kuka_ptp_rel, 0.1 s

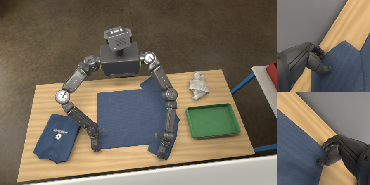R joints 89 43 -121 90 46 -40 77, 598 -228 14, 0 0 -100, 100 0 0, 36, tips 13 15 105, 18 64 105, 3 63 105, -10 64 102, -23 66 91. L joints 67 29 -75 47 81 -41 -12, 697 230 14, 1 0 -100, -91 42 -1, 36, tips 13 -15 104, 18 -64 105, 4 -64 105, -10 -64 102, -23 -66 91. Torso joints 704. Base. Camera 803 46 1320, -44 6 -90, 11 99 1

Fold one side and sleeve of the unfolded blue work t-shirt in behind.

R: PTP_REL {A1 -0.01, A2 0.08, A3 0.01, A4 0.15, A5 -0.13, A6 -0.06, A7 0.10}
R: GRIP(25.6)
R: SET_thumb({thumb_x 0.0, thumb_y 3.5, thumb_z 0.0})
R: SET_index({index_x 0.0, index_y -2.6, index_z 0.0})
R: SET_middle({middle_x 0.0, middle_y -2.3, middle_z 0.0})
R: SET_ring({ring_x 0.0, ring_y -2.4, ring_z 0.0})
R: SET_little({little_x 0.0, little_y -3.0, little_z 0.0})
L: PTP_REL {A1 -0.05, A2 0.33, A3 -0.09, A4 0.60, A5 -0.20, A6 0.00, A7 0.41}
L: GRIP(26.7)
L: SET_thumb({thumb_x 0.0, thumb_y -2.9, thumb_z 0.0})
L: SET_index({index_x 0.0, index_y 2.6, index_z 0.0})
L: SET_middle({middle_x 0.0, middle_y 2.5, middle_z -0.1})
L: SET_ring({ring_x 0.0, ring_y 2.4, ring_z 0.0})
L: SET_little({little_x 0.0, little_y 3.0, little_z 0.0})
